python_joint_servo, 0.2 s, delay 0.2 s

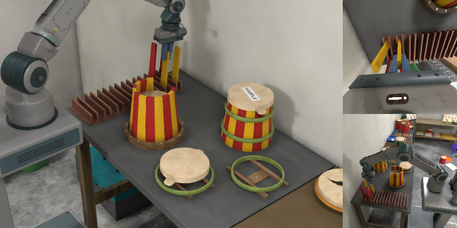R joints -18 51 -25 74 26 66 80, 659 54 161, -10 7 -99, -99 4 11, 10. Torso joints 525. Camera -479 -1368 1071, 53 65 -54, 78 -63 1
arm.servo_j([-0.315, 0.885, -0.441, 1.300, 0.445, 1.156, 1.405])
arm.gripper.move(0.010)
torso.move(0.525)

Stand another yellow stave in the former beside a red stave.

arm.servo_j([-0.317, 0.851, -0.451, 1.277, 0.430, 1.210, 1.418])
arm.gripper.move(0.000)
